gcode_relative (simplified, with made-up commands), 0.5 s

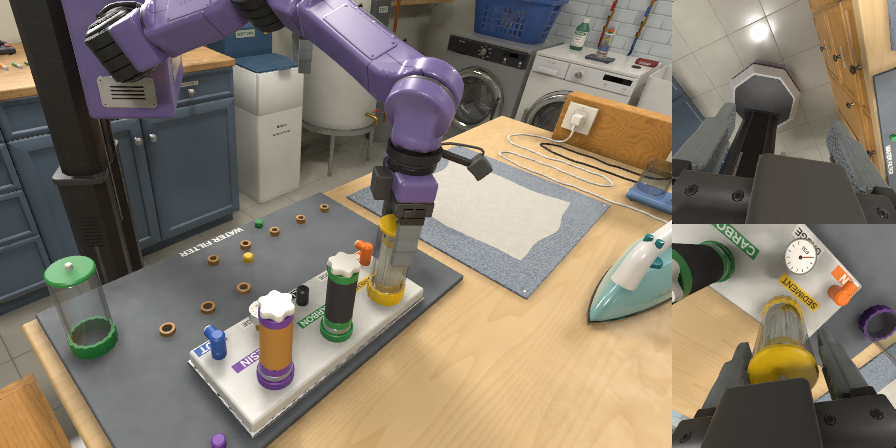R 469 -654 146, 0 0 -100, 11 99 0, 66. L 417 -74 247, 0 0 -100, 0 -100 0, 94. Base. Camera 244 -1115 509, 23 79 -56, 97 -22 8

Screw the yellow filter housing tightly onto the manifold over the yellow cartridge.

T1 G91 G1 X0.3 Y-0.6 Z-0.6 A0.0 B0.0 C31.9 S65.9
